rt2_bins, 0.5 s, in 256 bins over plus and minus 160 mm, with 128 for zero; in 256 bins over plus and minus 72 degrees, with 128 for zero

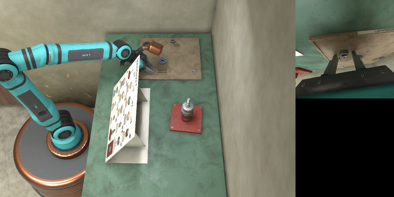R 572 223 27, 62 13 -78, -20 98 0, 43. Base. Camera 653 -892 1399, -5 55 -83, 100 4 -4

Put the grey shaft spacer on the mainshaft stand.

0 128 128 128 128 128 128 216 128 128 128
